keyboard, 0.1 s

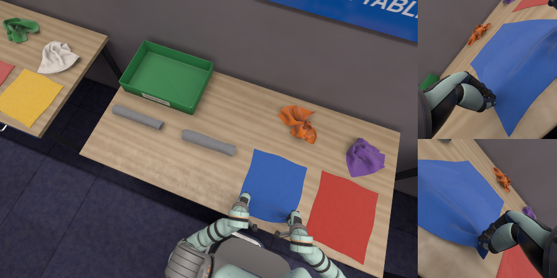R 353 1083 16, -1 100 -5, 39 5 92, 0, tips 12 31 104, 18 35 103, 4 41 105. L 155 1083 89, -2 100 -4, -39 -4 -92, 0, tips 13 -33 104, 18 -42 105, 3 -40 105. Base. Camera 1122, 0 94 34, 100 0 0

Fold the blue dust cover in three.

L> s2 thumb 0 4 0 index 0 -5 1 middle 0 -5 1
